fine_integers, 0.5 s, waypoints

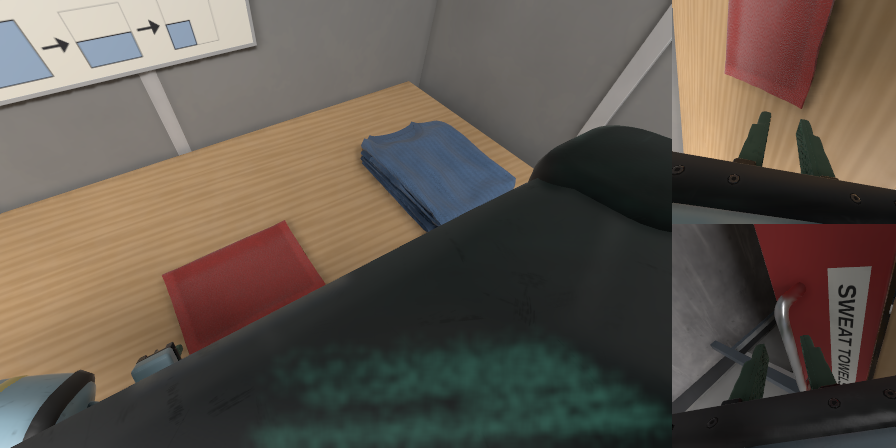R 167 -504 695, 74 -26 -62, 64 -2 77, 36. L 331 115 880, 66 0 -75, -75 0 -66, 30. Base. Head -30 52. Camera 80 -37 1433, 53 -31 -79, -50 -87 0
16718,-50379,69526,17354,15119,5546,3639,33095,11460,88001,-18003,17990,-6830,2965,0,0,0,-5230,9075

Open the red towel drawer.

18657,-51887,68474,17369,15138,5517,3639,33113,11452,87996,-18003,17991,-6828,2965,1,8,0,-5221,9075
